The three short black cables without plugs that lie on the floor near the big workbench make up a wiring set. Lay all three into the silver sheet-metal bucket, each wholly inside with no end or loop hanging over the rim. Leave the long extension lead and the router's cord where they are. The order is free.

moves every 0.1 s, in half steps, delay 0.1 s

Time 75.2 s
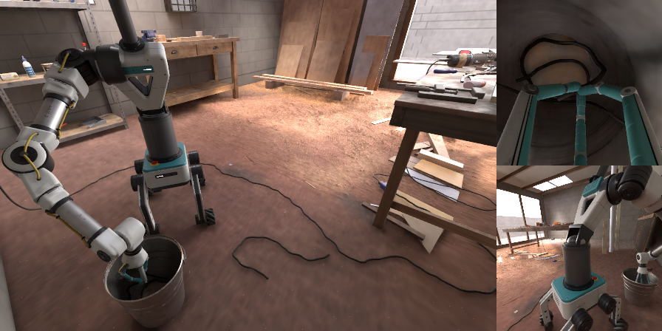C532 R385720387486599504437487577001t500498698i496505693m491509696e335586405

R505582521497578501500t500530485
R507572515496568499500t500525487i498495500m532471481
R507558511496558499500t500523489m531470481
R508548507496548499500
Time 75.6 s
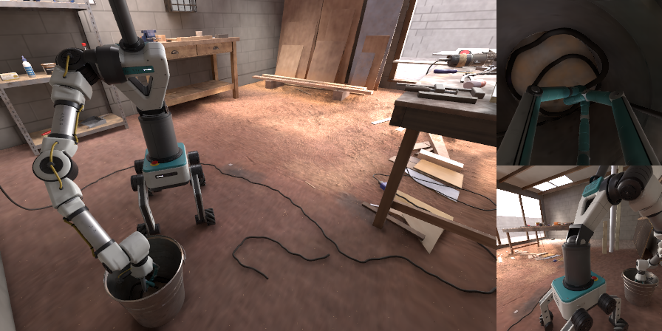C532 R386735392488599510478487597019t500507694i477492682m496515697e342597413

R508528503498530499500t500523489i500494500m529471481
Rt500524489m526470482
R503500499498504499500t500524488i499493499
Ri499493500m509481493
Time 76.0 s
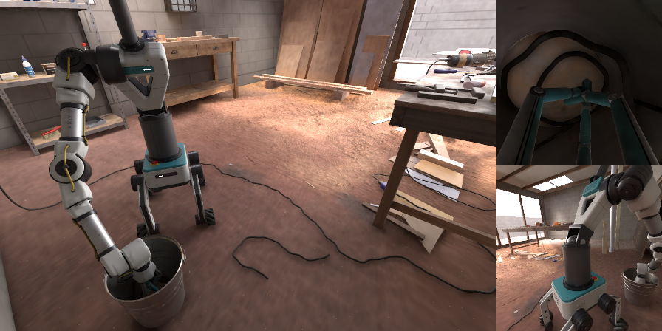C532 R387740393490599512495488599024t500511694i475492682m517503687e345599416

R499496502t500505497i513501509m495490503
Rt500499500i519505512m488494506
Rt500487505i533513517m473502511
R499496502
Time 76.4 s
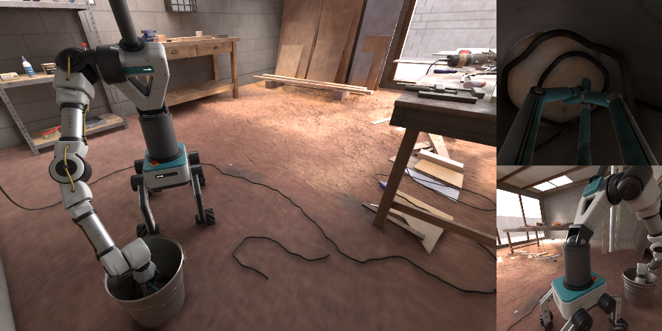C532 R387740393491599511495488599020t500507696i476490684m516502691e345599416

Rt500494502i527512513m479501507
Rt500506497i513504506m496494500
Rt500506498i512503505m503494498
R503488497t500503498i514504505m502495498
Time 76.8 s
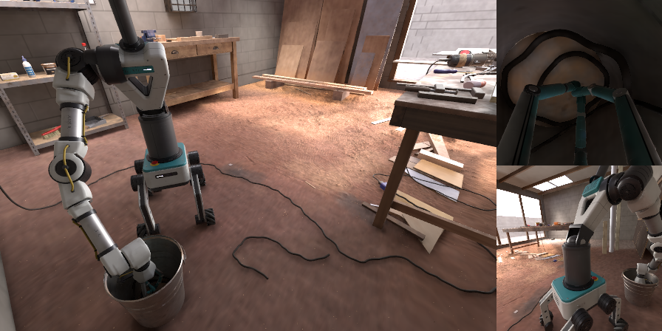C532 R387740393491599511495488599003t500497700i490498692m494508699e345599416

R509476493498500499500t500493499i521508506m495499499
R514458484495500496500t500483500i528513507m488503500
R518446479492500493500t500481500i530514507m486504500
R523434476490500492500
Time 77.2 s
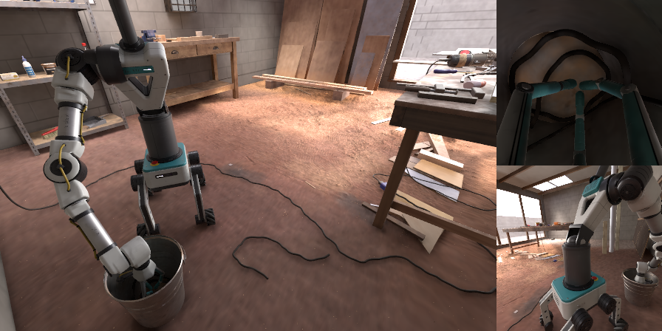C532 R389735390492599509495491599024t500481700i515509699m483510699e341596413

R526422475487500489500i506503501
R522408478487500489500
R517394483491500490500
R513380488494500494500
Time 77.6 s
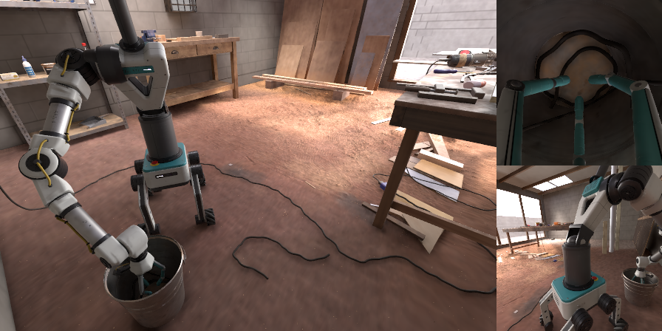C532 R394720386499600501495499600035t500476699i521512700m479512699e331587405

R506370494
R503364499
R500362500e456428468
R499362502
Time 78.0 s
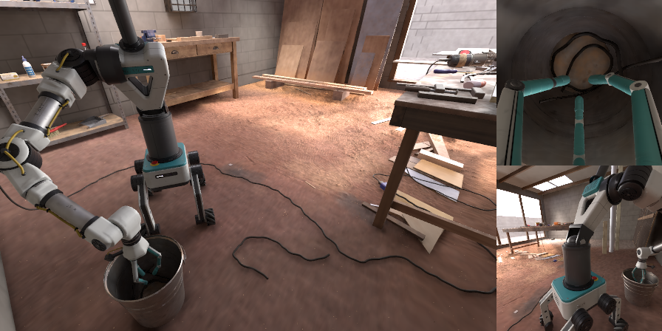C532 R394695385501600499495501600035t500476699i521512700m479512699e321575399

R499362502
R499364502
R501364503
R501366503e474438483
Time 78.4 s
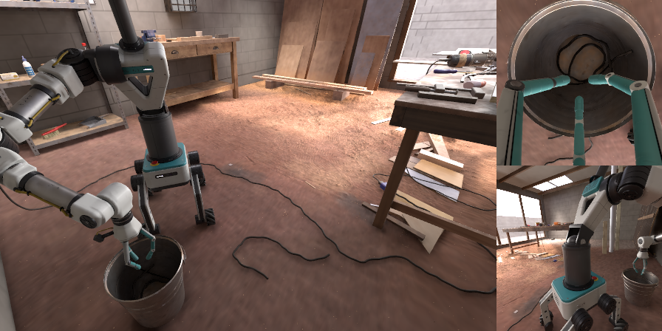C532 R394674385501600499495501600035t500476699i521512700m479512699e314563395

R501372503e478440484
R500382500e483444488
R500394500
R500408500
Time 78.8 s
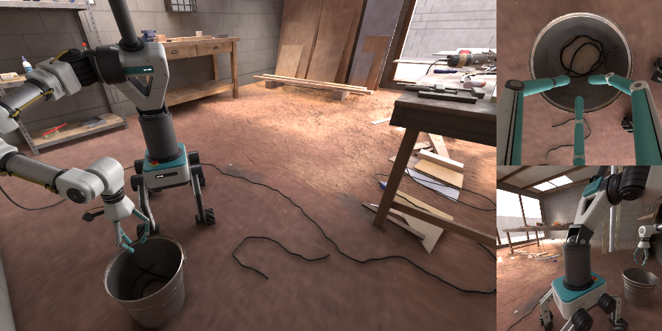C532 R394651385501600499495501600035t500476699i521512700m479512699e310552393

R501420503
R501440503
R499464502
hold
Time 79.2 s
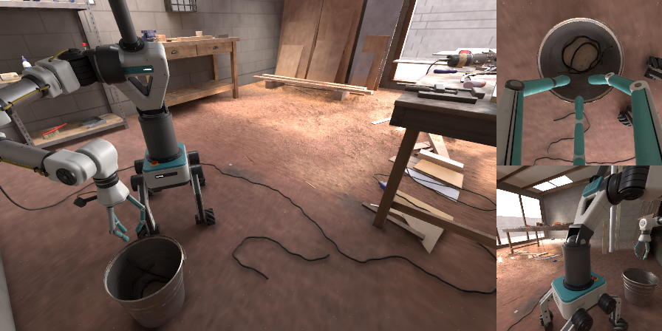C532 R394642385500600500495500600035t500476699i521512700m479512699e308547392

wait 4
R500496500
hold
hold
B500501500
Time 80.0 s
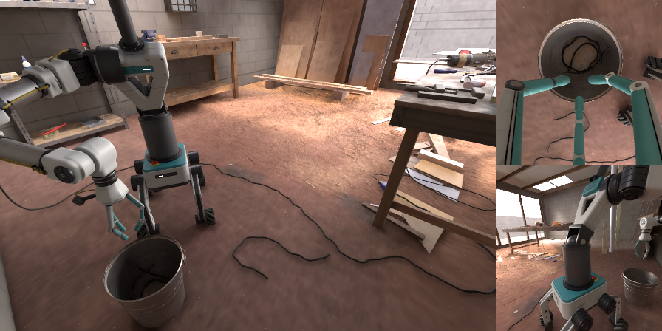C532 R394642385500600500495500600035t500476699i521512700m479512699e308547392

B501505500
B503512501
B505519501
B506525501
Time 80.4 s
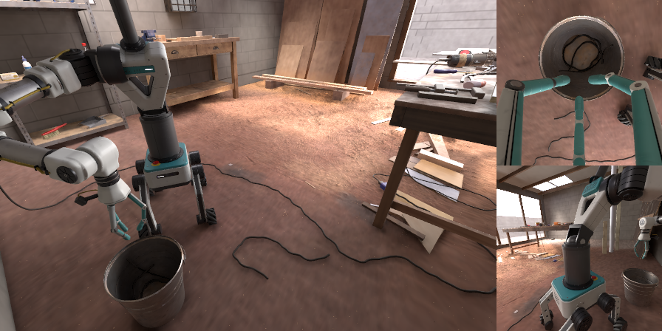C532 R399642385500600500495500600035t500476699i521512700m479512699e313547392

B507530502
B509535503
B510541503
B511546503
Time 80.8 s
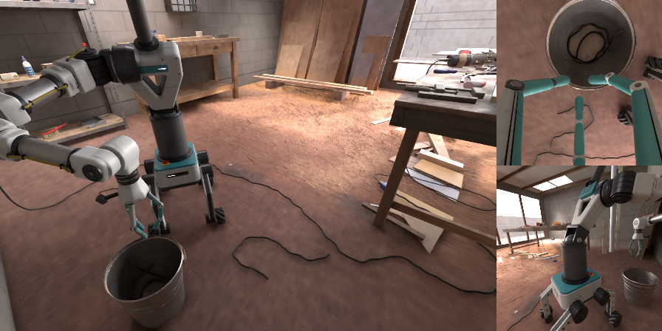C532 R415642386500600500494500600035t500476699i521512700m479512699e329547392

B513551503
B514555504
B515559504
B515563504
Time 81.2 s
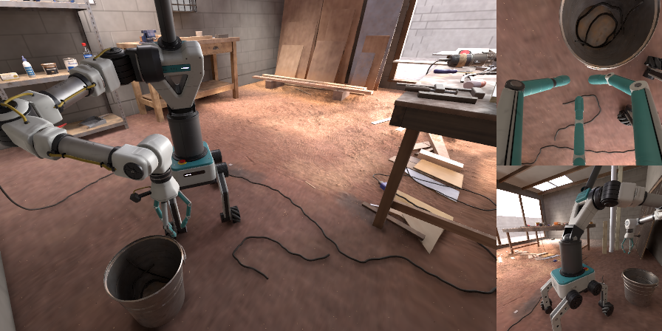C532 R440642387500600500493500600035t500476699i521512700m479512699e354547393

B516566504
B517569505
B518571505
B518572505
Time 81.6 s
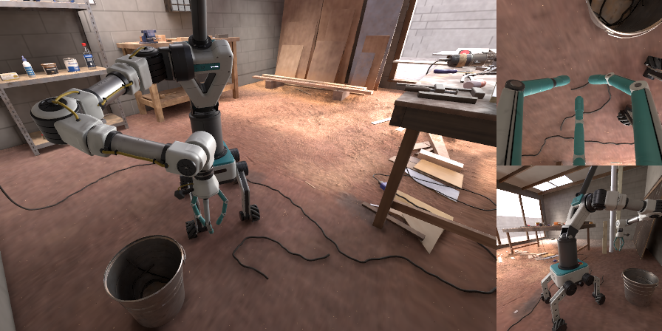C532 R471642389500600500491500600035t500476699i521512700m479512699e385547394

B518573505
B518574505
B518574505
B518574505
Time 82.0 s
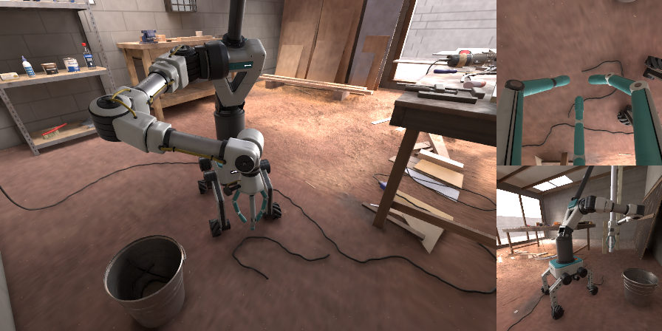C532 R505642392500600500490500599035t500476699i521512700m479512699e419547396

B517572505
B517571504
B517568504
B516566504
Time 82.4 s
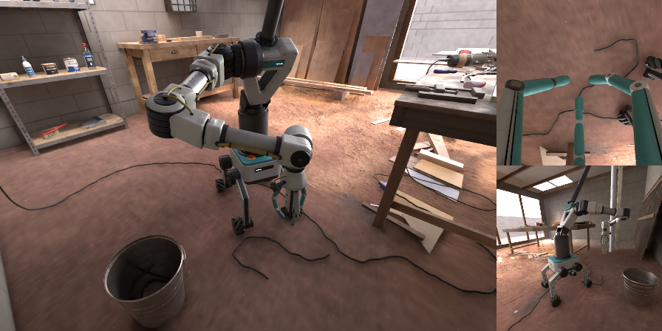C532 R538642396500600500489500599035t500476699i521512700m479512699e451547398

B515563505
B515560504
B514555504
B512551503
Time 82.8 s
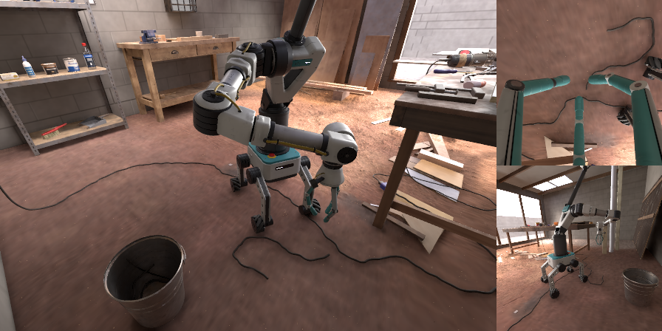C532 R566642399500600500487500599035t500476699i521512700m479512699e479547400

B511546503
B510541503
B509535503
B507530502
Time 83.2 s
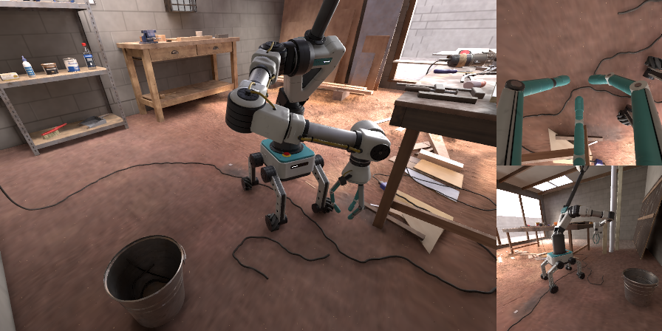C532 R587642401500600500487500599035t500476699i521512700m479512699e498547402

B506524501
B505518501
B503511501
hold
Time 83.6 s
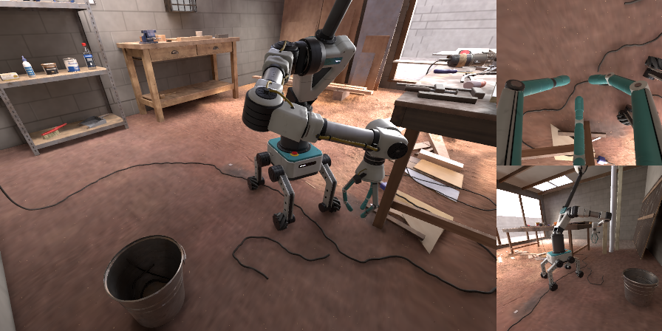C532 R594642402500600500486500599035t500476699i521512700m479512699e507547403

hold
hold
hold
hold
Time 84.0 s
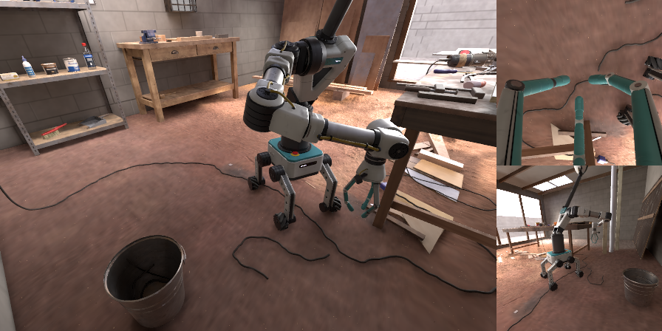C532 R593642402500600500486500599035t500476699i521512700m479512699e507547403

hold
hold
hold
R497526512500478500500t500495500i504502500m496503500
